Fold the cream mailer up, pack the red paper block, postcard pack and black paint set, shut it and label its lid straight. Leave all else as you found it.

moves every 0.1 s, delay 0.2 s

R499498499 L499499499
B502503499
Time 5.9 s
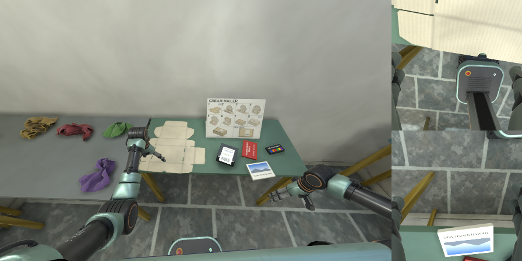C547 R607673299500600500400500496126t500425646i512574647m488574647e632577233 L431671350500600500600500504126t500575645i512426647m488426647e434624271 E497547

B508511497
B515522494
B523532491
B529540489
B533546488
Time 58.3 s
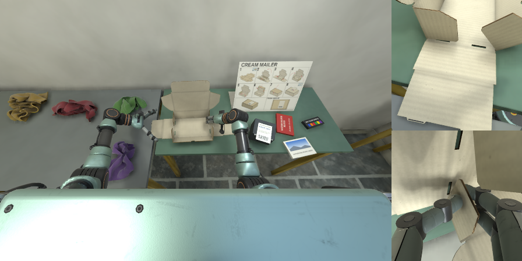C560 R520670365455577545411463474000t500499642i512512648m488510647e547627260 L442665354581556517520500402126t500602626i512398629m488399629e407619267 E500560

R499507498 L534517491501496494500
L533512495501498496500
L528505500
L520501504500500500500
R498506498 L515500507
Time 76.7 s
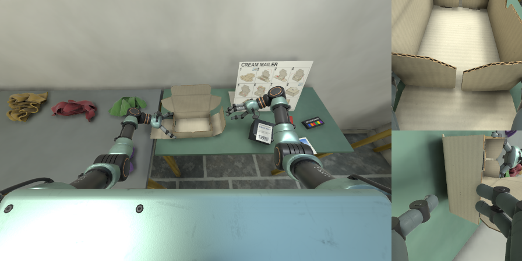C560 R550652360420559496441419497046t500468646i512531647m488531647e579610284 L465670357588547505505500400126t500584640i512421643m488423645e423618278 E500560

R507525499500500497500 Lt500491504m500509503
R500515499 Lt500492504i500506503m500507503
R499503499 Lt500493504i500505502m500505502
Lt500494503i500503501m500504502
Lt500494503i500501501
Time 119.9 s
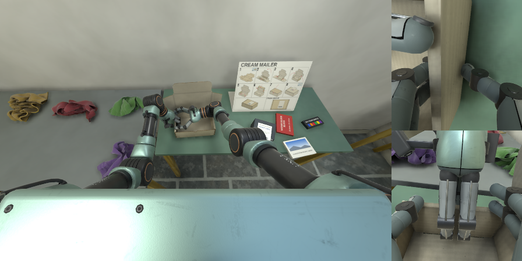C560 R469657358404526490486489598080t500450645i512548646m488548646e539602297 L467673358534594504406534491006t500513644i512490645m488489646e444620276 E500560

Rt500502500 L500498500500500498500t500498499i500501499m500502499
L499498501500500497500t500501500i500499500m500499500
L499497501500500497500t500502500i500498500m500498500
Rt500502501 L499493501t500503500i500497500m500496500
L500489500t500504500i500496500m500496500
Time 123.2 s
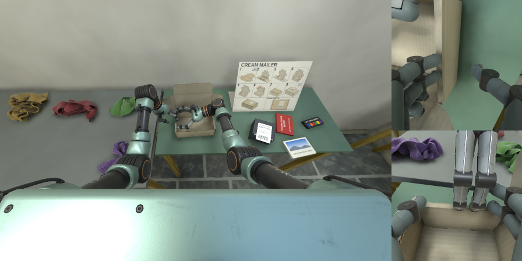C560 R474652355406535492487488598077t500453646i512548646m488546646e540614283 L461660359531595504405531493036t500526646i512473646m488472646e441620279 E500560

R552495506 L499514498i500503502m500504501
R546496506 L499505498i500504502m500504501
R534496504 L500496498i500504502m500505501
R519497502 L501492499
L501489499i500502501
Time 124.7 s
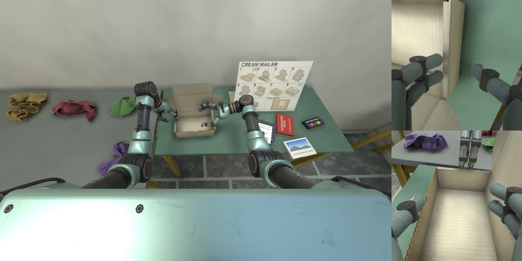C560 R506648355406534492487488598079t500452646i512548646m488548647e559617281 L461656357529596502405529492034t500526646i512475647m488476647e443619278 E500560

hold
L493489494t500508500i500492500m500492500
L484480488501499502500t500516500i500484500m500483500
L475487483504496506500t500523500i500477500m500476500
L469499480506494511500t500526500i500473500m500473500
L469503481507494512500t500527499i500472499m500472499
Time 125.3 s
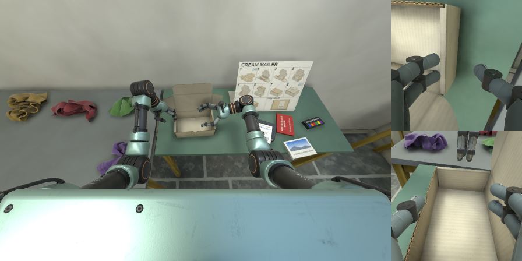C560 R506648355406534492487488598079t500452646i512548646m488548647e559617280 L458652354528596503404528491047t500533646i512469647m488469647e441620276 E500560

L472502482507494512500t500525500i500476500m500476500
L473501482506494512500t500526495i500473495m500473494
L476499484505494510500t500523490i500472488m500473487
L486498489503496506500t500523485i500474485m500474485
Lt500518487i500483489
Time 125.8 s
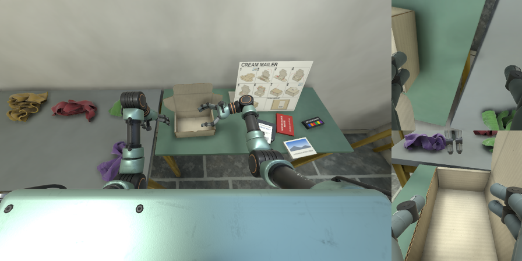C560 R506648355406534492487488598079t500452646i512548646m488548647e559617281 L441652345506598518402509483126t500573645i512428646m488428647e437627262 E500560

hold
L501500500t500505496m500497498
Lt500501499
hold
B500498499
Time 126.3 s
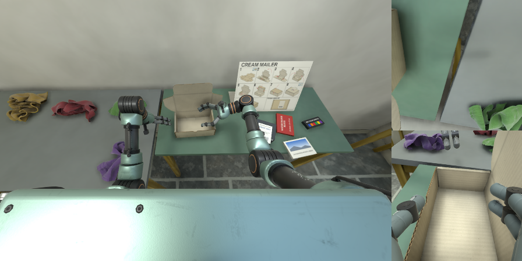C560 R506648355406534492487488598079t500452646i512548646m488548647e559617281 L438652343500598520402504479126t500598630i512403632m488403632e437628258 E500560

B500492497
B500484495
B501475492
B501467488
B501460485
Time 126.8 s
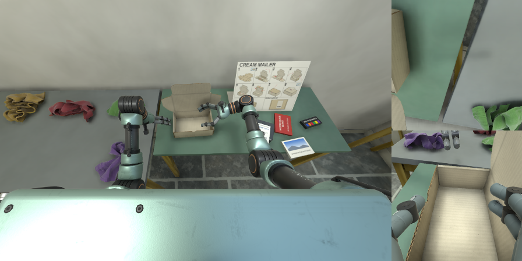C560 R507648355407535492487488598079t500452646i512548646m488548647e560617281 L438652343501598520402505479126t500598629i512403632m488403632e439628258 E500560

B501453483
B501447481
B500441479
B500438478
B500434476
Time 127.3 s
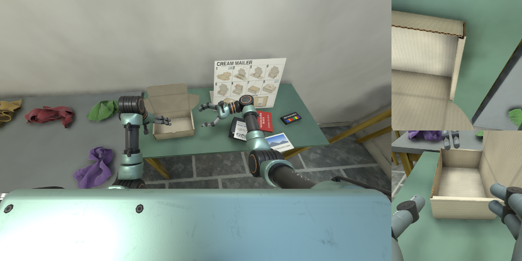C560 R507648355406534492487488598079t500452646i512548646m488548647e560617281 L438652343500598520402505479126t500598629i512403632m488403632e438628258 E500560

B501432475
B501432476
B500432476
B500430475
B501434476
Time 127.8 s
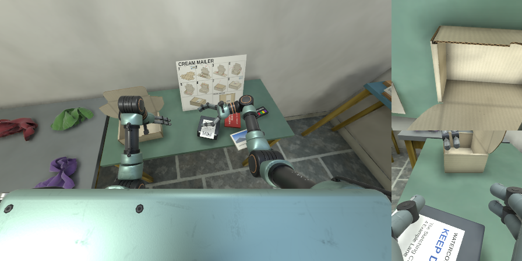C560 R506648355406534492487488598079t500452646i512548646m488548647e558617281 L437652343500598520402504479126t500598629i512403632m488403632e436628258 E500560

B501437477
B500439477
B500444480
B501451482
B501457485
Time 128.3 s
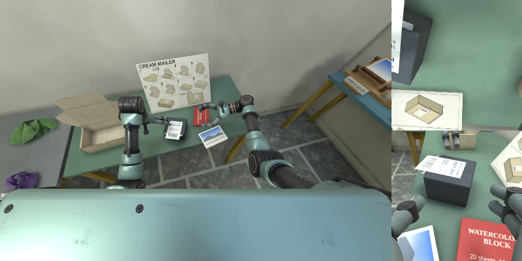C560 R506648355406534492487488598079t500452646i512548646m488548647e558617280 L438652343500598520402504479126t500598629i512403632m488403632e437627258 E500560

B500464487
B500472490
B501481492
B501489496
hold
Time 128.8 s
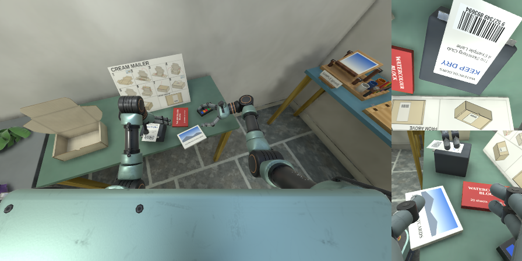C560 R506648355406534492487488598079t500452646i512548646m488548647e558617281 L437652343500598520402504479126t500598629i512403632m488403632e436627258 E500560

hold
hold
hold
hold
L506497510499490498500
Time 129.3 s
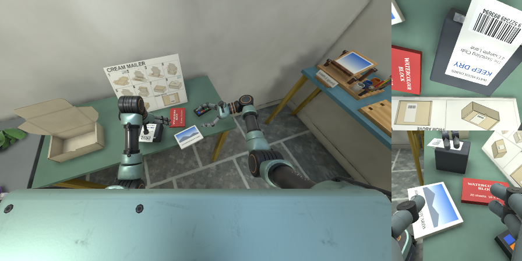C560 R506648355406534492487488598079t500452646i512548646m488548647e559617281 L438652343500598520402504479126t500598629i512403632m488403632e437628258 E500560

R500499499 L510496521497480496500
L512496526496476495500
L513497526496475495500
L515498526497475495500
L517500525497474495500
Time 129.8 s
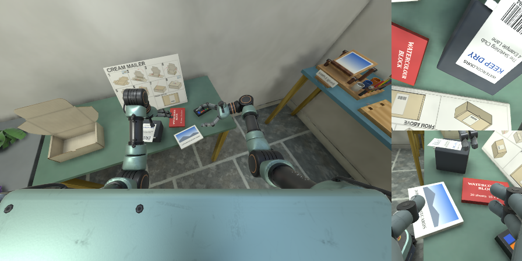C560 R506648355406534492487488598079t500452646i512548646m488548647e559617281 L441651351501599516411508456126t500598629i512403632m488403632e441624268 E500560

L518502524496474496500
L520504523496474497500
L522506522496473498500
L523508521496472498500
L523511518496473499500
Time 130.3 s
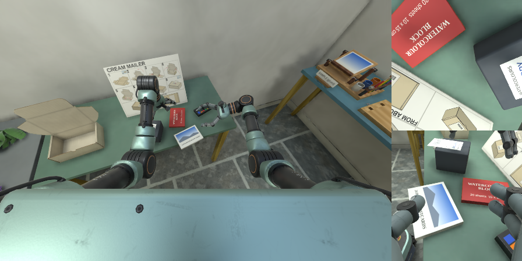C560 R506648355406534492487488598079t500452646i512548646m488548647e559617281 L451652364502600509443508418126t500598629i512403632m488403632e447616282 E500560

L525514516497473500500
L524515513497474500500
L521514510497478500500
L512509506499486500500
L503502501
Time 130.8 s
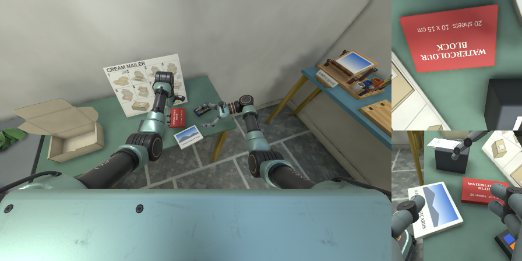C560 R506648355406534492487488598079t500452646i512548646m488548647e558617280 L464659374500600501491501400126t500598629i512403632m488403632e453604294 E500560

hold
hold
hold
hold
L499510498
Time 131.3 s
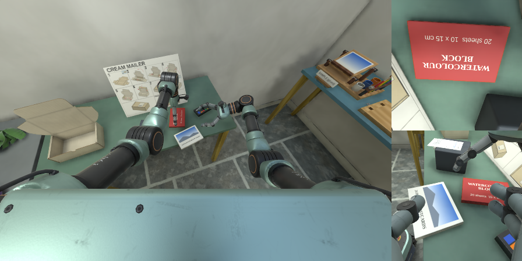C560 R506648355406534492487488598079t500452646i512548646m488548647e559617280 L467662376500600500503500400126t500598629i512403632m488403632e454601297 E500560

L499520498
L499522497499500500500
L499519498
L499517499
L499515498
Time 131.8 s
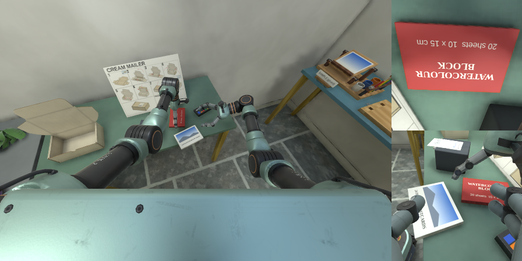C560 R506648355406534492487488598079t500452646i512548646m488548647e559617280 L467670376500600499503499400126t500598629i512403632m488403632e454600298 E500560

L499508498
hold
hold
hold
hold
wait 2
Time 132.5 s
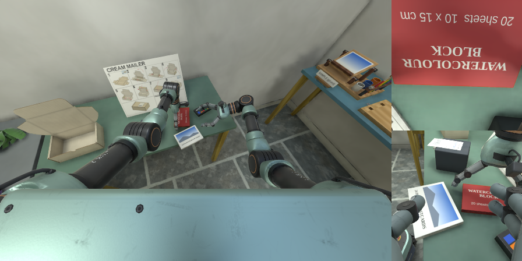C560 R506648355406534492487488598079t500452646i512548646m488548647e559617280 L467676376500600499503499400126t500598629i512403632m488403632e453598299 E500560

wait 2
L507498499
L514498499
L517498499501499500500
L516498499
L509498499
hold
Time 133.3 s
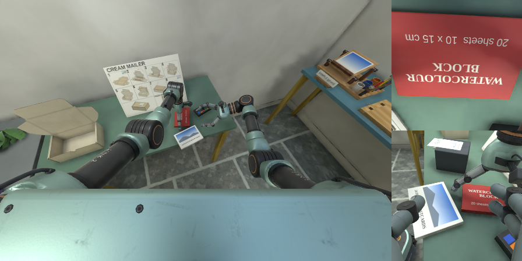C560 R506648355406534492487488598079t500452646i512548646m488548647e558617280 L473675376500600500504500400126t500598629i512403632m488403632e455596300 E500560

L500499498500500500500
hold
hold
L499498498t500496503i500504502m500504502
Lt500495504i500505502m500505502
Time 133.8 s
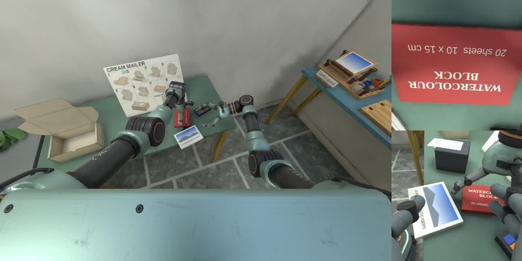C560 R506648355406534492487488598079t500452646i512548646m488548647e559617280 L475676376500600500504500400126t500598629i512403632m488403632e456594302 E500560

Li500505503m500505503
Lt500496504i500505504m500505504
Lt500496503i500505504m500505504
Lt500496503i500506504m500506504
Lt500495504i500507504m500507504
Li500506504m500506504
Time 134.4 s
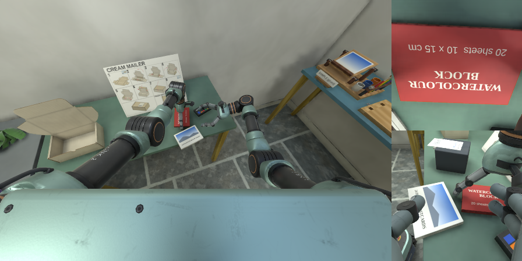C560 R506648355406534492487488598079t500452646i512548646m488548647e559617280 L474675376500600500504500400126t500591635i512410637m488410637e456594302 E500560

Lt500496503
Lt500494504i500504503m500504503
Lt500494504i500505503m500505503
Lt500495503i500501500m500501500
Lt500497501i500503501m500503501
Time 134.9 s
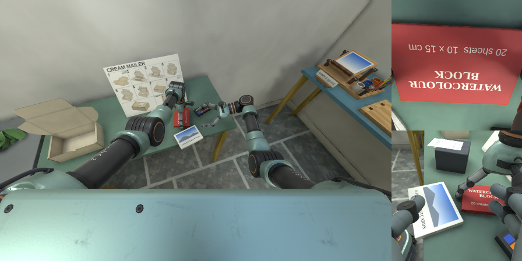C560 R506648355406534492487488598079t500452646i512548646m488548647e558617280 L474675377500600500504500400126t500585640i512417641m488417641e456594302 E500560

Lt500492503i500507503m500507503
Lt500487506i500513506m500513506
Lt500485506i500514506m500514506
hold
L500496497
L500491497i500513505
L499482499
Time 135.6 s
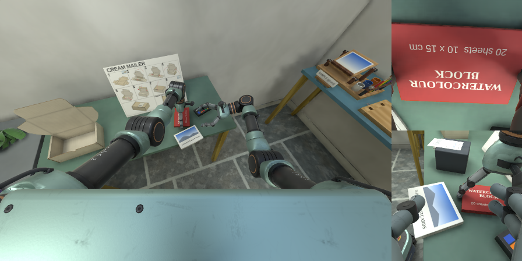C560 R506648355406534492487488598079t500452646i512548646m488548647e558617280 L474675377500600500504500400126t500582641i512419642m488419642e456594302 E500560

L499476498
L500481498
hold
L499497499
hold
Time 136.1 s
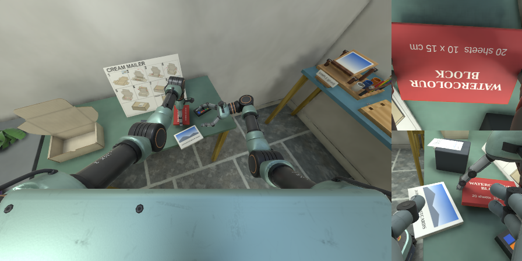C560 R506648355406534492487488598079t500452646i512548646m488548647e559617280 L475668376500600500504500400126t500582641i512419643m488419643e457598299 E500560

hold
E502500
E519499
E547497
E576494
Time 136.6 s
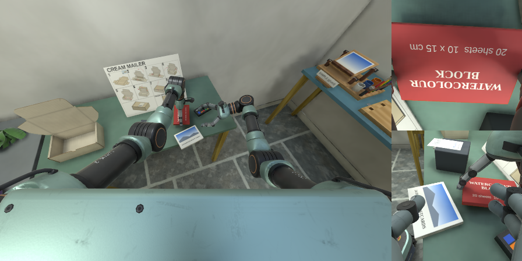C560 R507648355406534493488488599079t500452646i512548646m488548647e559617280 L475668376500600500503500400126t500582641i512419643m488419643e458598299 E500560

E593493
E588494
E562496
hold
hold
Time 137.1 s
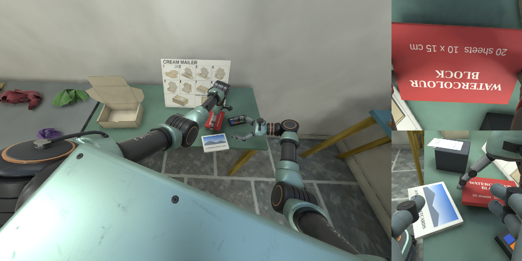C559 R554648340411534530528488595079t500452646i512548646m488548647e572618251 L533668372500600500463500407126t500582641i512419643m488419643e487598308 E524558

hold
hold
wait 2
L497483500
L491469503501500499500
L476469512502500497500
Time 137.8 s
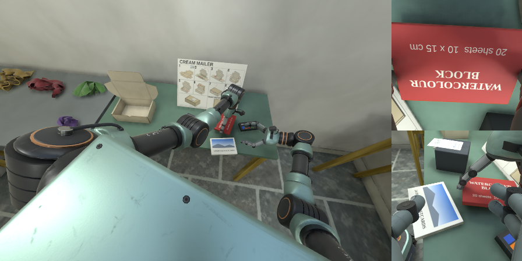C558 R562648335414534537535488593079t500452646i512548646m488548647e573618245 L544668369500600500456500410126t500582641i512419643m488419643e492598309 E528558

L460475521502500495500
L452478526503500494500
L451478527504500494500
L454478525504501495500
L454476523504502496500
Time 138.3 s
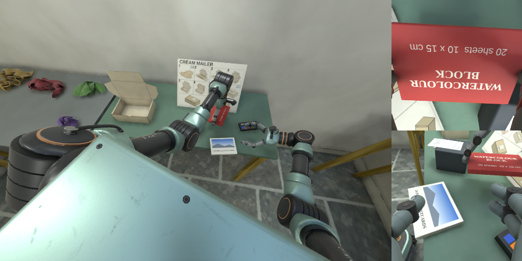C558 R562648335413534537535488593079t500452646i512548646m488548647e573618245 L529654378507600504457507410126t500582641i512419643m488419643e482606309 E528558

L454474518504504496500
L453471513505506497500
L454467507506508498500
L454464503507510499500
L455462499508512500500
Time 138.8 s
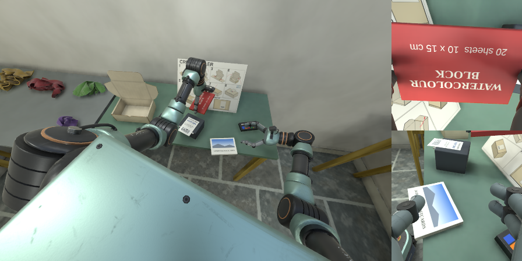C558 R562648335414534537535488593079t500452646i512548646m488548647e574618245 L504641390516598511452518414126t500582641i512419643m488419643e462610315 E528558

L456465495508513501500
L451476494507515502500
L448490495505516503500
L447507496503516504500
L451522496501515504500
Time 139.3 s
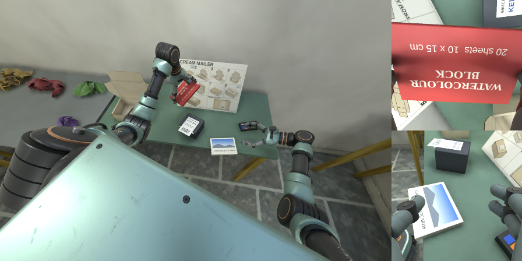C558 R562648335414534537535488593079t500452646i512548646m488548647e574618245 L479624390519596521434529431126t500582641i512420643m488420643e434609318 E528558

L453529497500515505500
L455530497500514505500
L454529497500514506500
L451526497500515506500
L448521497501515506500
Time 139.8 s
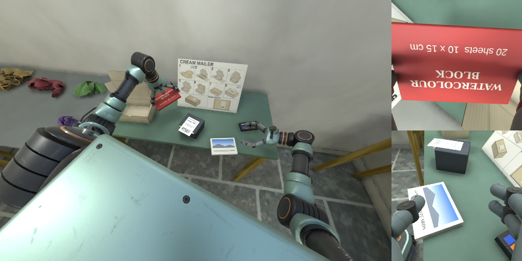C558 R562648335414534537535488593079t500452646i512548646m488548647e574617245 L452636389518597518414524455126t500582641i512420643m488420643e404601311 E528558

L448516498502515507500
L446511499502515508500
L446507499503515508500
L445503499503516508500
L446501499503515507500
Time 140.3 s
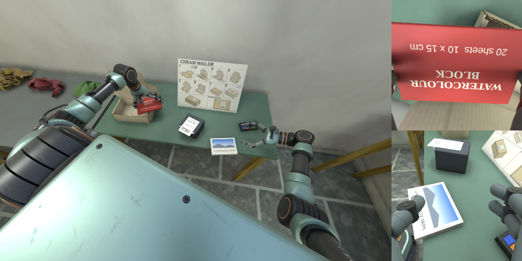C558 R563648335414534537535488593079t500452646i512548646m488548647e574617245 L423648389510598516403513482126t500582641i512420643m488420643e388588305 E528558

L452500500503513507500
L462499499503511506500
L480498498502506503500
L494497498
hold
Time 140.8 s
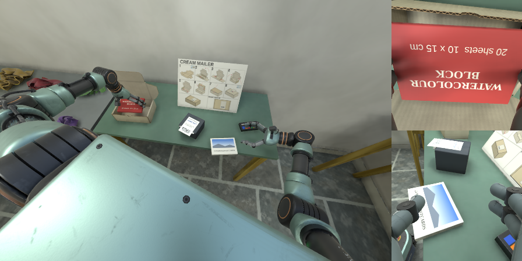C558 R563648336414534537535488593079t500452646i512548646m488548647e575617245 L397651391503598520400501509126t500582641i512420643m488420643e379569304 E528558

hold
hold
hold
L501497497
L502497496
hold
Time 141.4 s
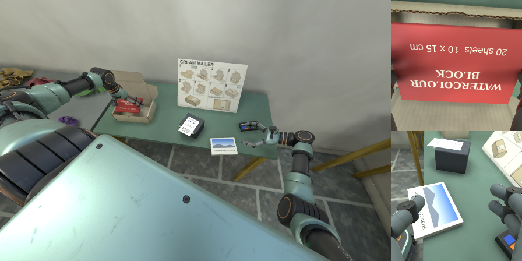C558 R563648336414534537535488593079t500452646i512548646m488548647e574617245 L395651391502598521401500510126t500582641i512420643m488420643e379567304 E528558

hold
hold
L495500502498500501500
L497504505494500501500
L502508507492500501500
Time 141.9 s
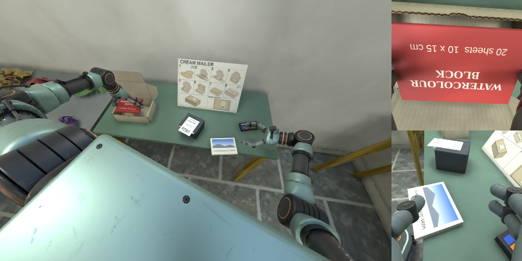C558 R563648336414534537535488593079t500452646i512548646m488548647e574617245 L394651390502598520401500510126t500582641i512420643m488420643e378566304 E528558

L504508508492500501500
L505512508491501501500
L504519508491501501500
L504524505493500501500
L502526501
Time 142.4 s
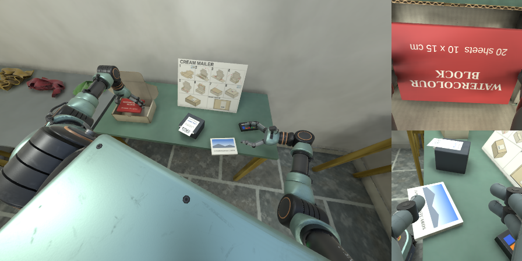C558 R563648336414534537535488593079t500452646i512548646m488548647e574617245 L395657395501600505401500511126t500582641i512420643m488420643e394589311 E528558

L500525498
L499523497
L500517498
L501512499
L501506499
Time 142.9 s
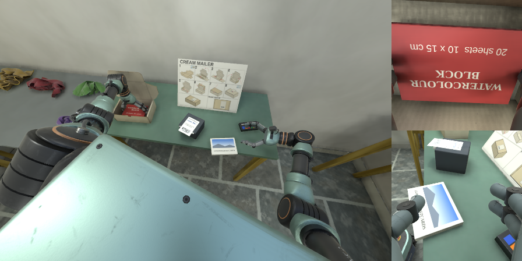C558 R563648335414534537535488593079t500452646i512548646m488548647e574618245 L395672396500600500401500511126t500582641i512420643m488420643e407595319 E528558

L501501498
hold
L500498498
hold
hold
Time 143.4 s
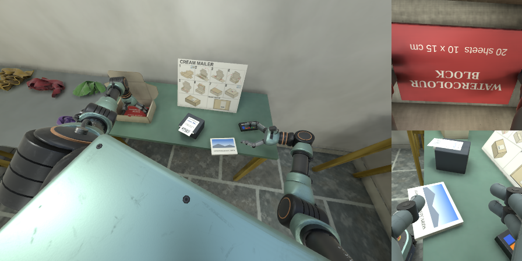C558 R563648335414534537535488593079t500452646i512548646m488548647e574617245 L395675396500600500401500511126t500582641i512420643m488419643e410596320 E528558

hold
Lt500488505i500509504m500508503
Lt500496502i500503501m500503501
Lt500501500i500499500m500499500
L501497499t500502499i500498499m500498499
Lt500503498i500497498m500497498
L500495498t500504497i500496497m500496497
L500488498t500505496i500495496m500495496
L500479498i500496497m500496497
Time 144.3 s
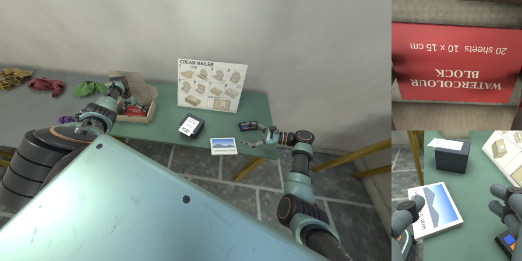C558 R563648336414534537535488593079t500452646i512548646m488548647e574617245 L395675396500600500401500511126t500585640i512417641m488416641e410595320 E528558

L500472498i500497498m500497498
L500469497501500500500
L498467494505500500500
L498467490509500499500
L497474488510500499500
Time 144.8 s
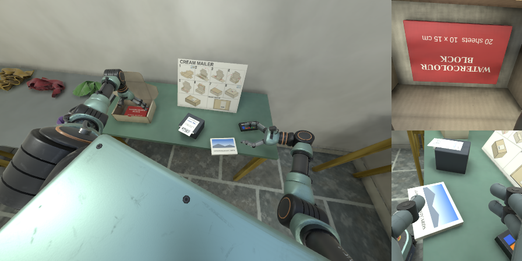C558 R562648335414534537535488593079t500452646i512548646m488548647e574617245 L395662396500600502401499511126t500589636i512412638m488412638e403594316 E528558

L499483488508500498500
L498487490508500499500
L501489491508500499500
L504493493
hold
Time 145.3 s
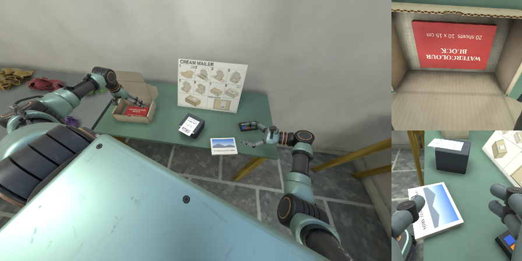C558 R563648336414534537535488593079t500452646i512548646m488548647e574617245 L394652391500598519401498511126t500589636i512412638m488412638e382577305 E528558

L500498498500501499500
hold
hold
hold
B497498491
